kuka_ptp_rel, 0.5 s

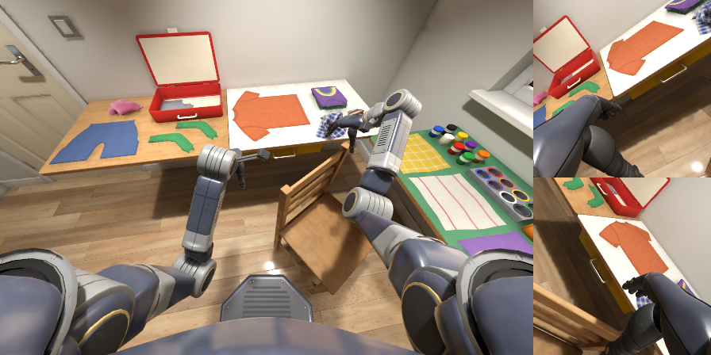R joints 13 54 12 61 22 -94 -55, 630 -289 937, 0 0 -100, 78 62 0, 96, tips 15 -12 123, 21 106 124, 4 106 125, -13 107 122, -28 104 102. L joints -15 22 -7 113 -12 -98 29, 480 88 935, 5 -10 -99, -98 -17 -3, 96, tips 15 12 123, 21 -106 124, 4 -106 125, -13 -107 122, -28 -104 102. Torso joints 579. Base. Head 0 54. Camera 107 -1 1430, 58 0 -81, 0 -100 0

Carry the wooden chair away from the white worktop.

R: PTP_REL {A1 0.12, A2 -1.19, A3 0.07, A4 -0.54, A5 0.19, A6 1.45, A7 -0.89}
L: PTP_REL {A1 -12.97, A2 5.49, A3 -3.85, A4 -12.95, A5 -9.64, A6 3.12, A7 28.76}
